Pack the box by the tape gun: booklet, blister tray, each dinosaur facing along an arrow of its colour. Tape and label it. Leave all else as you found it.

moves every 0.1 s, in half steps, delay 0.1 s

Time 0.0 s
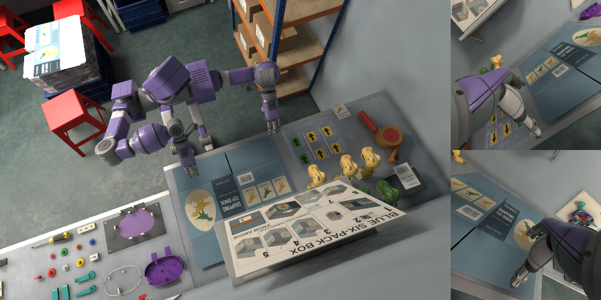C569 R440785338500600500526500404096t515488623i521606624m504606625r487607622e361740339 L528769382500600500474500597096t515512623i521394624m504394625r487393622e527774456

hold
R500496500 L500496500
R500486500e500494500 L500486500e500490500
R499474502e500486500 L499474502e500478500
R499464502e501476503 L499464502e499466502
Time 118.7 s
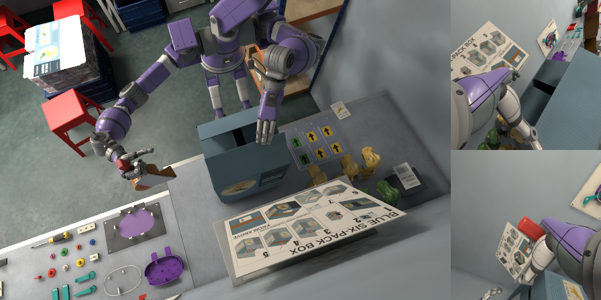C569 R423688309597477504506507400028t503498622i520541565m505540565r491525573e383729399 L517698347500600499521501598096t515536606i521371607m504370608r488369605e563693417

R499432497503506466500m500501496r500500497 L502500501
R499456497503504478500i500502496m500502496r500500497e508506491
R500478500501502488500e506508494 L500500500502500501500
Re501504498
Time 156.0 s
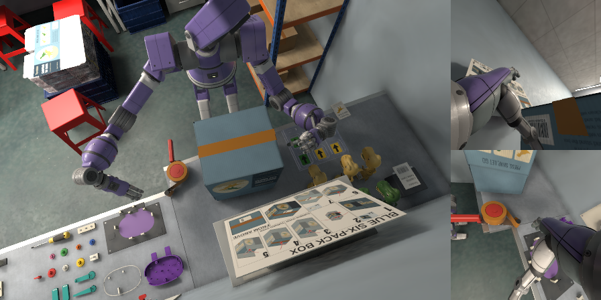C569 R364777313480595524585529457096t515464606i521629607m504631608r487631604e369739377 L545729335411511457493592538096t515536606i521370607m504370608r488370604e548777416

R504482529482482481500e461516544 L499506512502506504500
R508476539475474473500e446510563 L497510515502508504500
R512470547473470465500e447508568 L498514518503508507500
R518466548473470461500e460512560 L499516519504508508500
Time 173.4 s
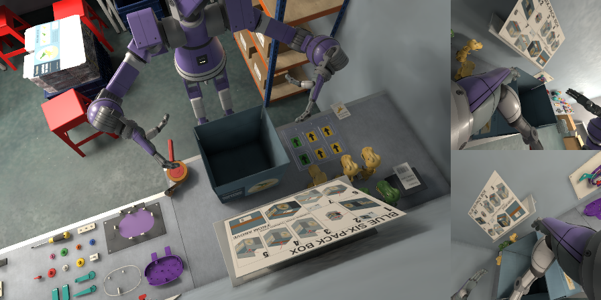C569 R443688330592530526515534407096t515464606i521629607m504630608r487631604e361719385 L542707373403521490485475596096t515537606i521370607m504370608r488370604e568734465

R476380501468516529500 L477460477476548464500
R478388504470510530500 L478466478476544467500
R482410509476498529500 L484476480479536469500
R489450517486478529500 L498494482485520476500
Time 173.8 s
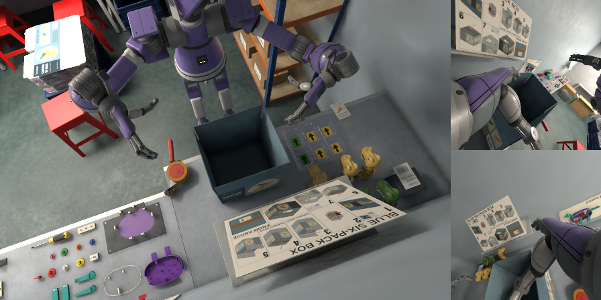C569 R438664330583554508501514401096t515464606i521629607m504630608r487631604e365699380 L537700370412545517515493599096t515537606i521370607m504370608r488370604e565724443

R495486526496458528500 L509510482492506483500
R500510529504446529500 L518522483497496486500
R503520531506440531500e536462490 L523524484499492487500
R505524532508440532500e527452499 L523526484501492488500
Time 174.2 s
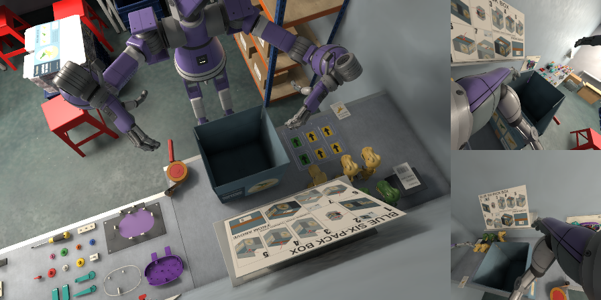C569 R436662336563571532530515406096t515464606i521629607m504630608r487631604e373689377 L540703366420558518519496598096t515537606i521370607m504370608r488370604e564719437

R504524534508440532500e527448503 L523528484499492490500
R501524534509440530500e532448502 L521526483499492490500
R506526535509440530500e531444508 L521526483499492490500
R506524531506446528500e527438513 L520526484499492490500
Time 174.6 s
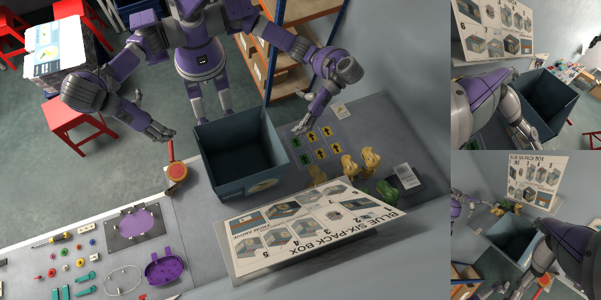C569 R435668345524578557564532430096t515464606i521629607m504630608r487631604e379678377 L545710362424564513513494599096t515537606i521370607m504370608r488370604e564719437

R504520529505452525500e521436523 L519522486499492490500
R504526527503456521500e520440521 L515518488498496489500
R507540519499454519500e524462511 L509522489497502483500
R514550507488456511500e511490502 L500512493489510476500
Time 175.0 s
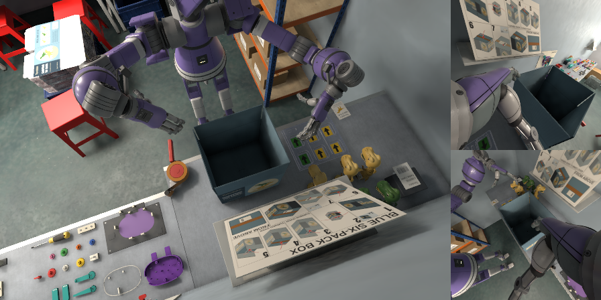C569 R435673351487578561578546458096t515464606i521629607m504630608r487631604e384665381 L549715359429570510509495599096t515537606i521370607m504370608r488370604e564719437

R523574484475468498500e483522493 L487510498484524466500
R526584469465476484500e460540492 L475500505480536458500
R526586462462480474500e450544496 L467494509478542454500
R528592458461482472500e449550497 L465496513478542454500
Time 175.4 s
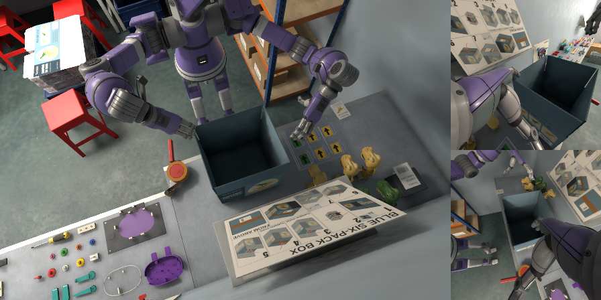C569 R440690347478589540588536470096t515464606i521629607m504630608r487631604e382667380 L547717359453588512529502596096t515537606i521370607m504370608r488370604e564717436

R532596456458482472500e450556500 L465498513478544454500
R531594458458484472500 L468502512478542457500
R524596463465486474500 L471514512481538461500
R516596472474490481500 L479536510486528471500
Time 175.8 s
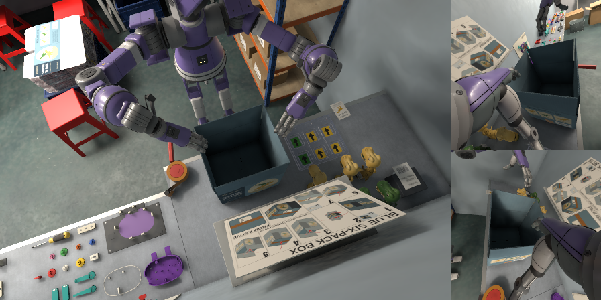C569 R447711337493599510597509476096t515464606i521629607m504630608r487631604e372679380 L541718361489599505558502581096t515537606i521370607m504370608r488370604e563715434

R509598482483494489500 L491562506491516484500
R501592491493498496500 L501580503496506495500
R493586496 L508582503
R483570493 L517568507
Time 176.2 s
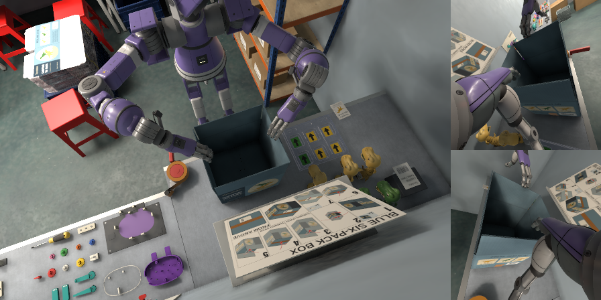C569 R448732333500600500598500480096t515464606i521629607m504630608r487631604e367690380 L539732362500600500567500574096t515537606i521370607m504370608r488370604e564722439

R468542491 L531542511
R452518485 L547518517
R441510480 L560510521
R433514477r500498502e473504518 L567514523
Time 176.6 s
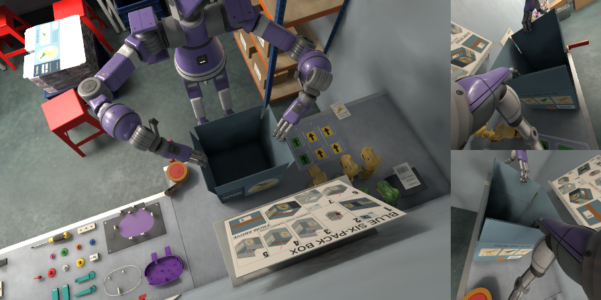C569 R440739330500600500598500480096t515464606i521629607m504630608r488633603e363696382 L547739365500600499567501574096t515537606i521370607m504370608r488368603e566726445

R430522475 L571520523r499503503
R430530475r499496503 L571530523
R435540478r498495504 L565540522r497505504
R443552481r498494505 L557552519
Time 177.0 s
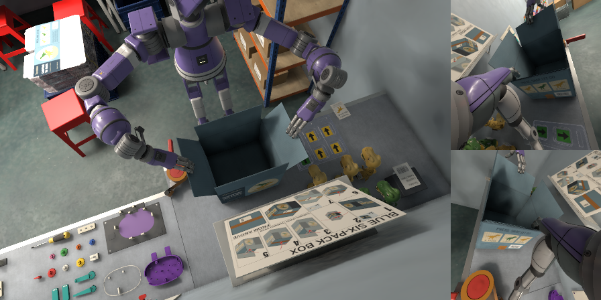C569 R426745325500600500598500480096t515464606i521629607m505632607r489634602e358698385 L562745370500600499568501574096t515537606i521370607m505368607r489366602e568725451

R453562483m499498501r498494505 L548562515m499502501r497506504
R461568486r498494504 L537568513
R473568489m499497501r498494504 L526568508m498503501
R483558493e500514500 L518558505r499504503
